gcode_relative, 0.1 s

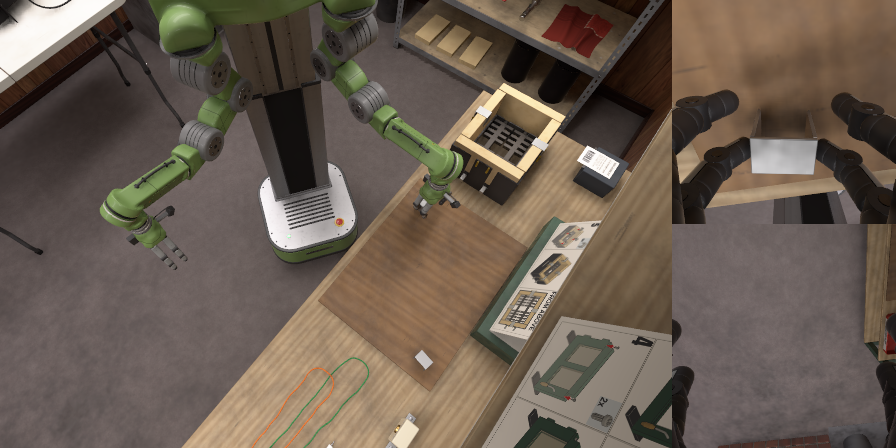R 374 -463 156, 0 0 -100, 89 46 0, 126, tips 18 -74 147, 18 74 147, -18 74 147, -18 -74 147. L 435 365 54, 0 0 -100, 39 -92 0, 59, tips 19 38 147, 18 -37 147, -18 -28 149, -18 28 149. Base. Camera 943 -63 1305, -39 8 -92, 28 96 -3

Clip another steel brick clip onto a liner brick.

T2 G91 G1 X-0.2 Y2.8 Z10.5 A0.0 B0.0 C0.0 S58.4
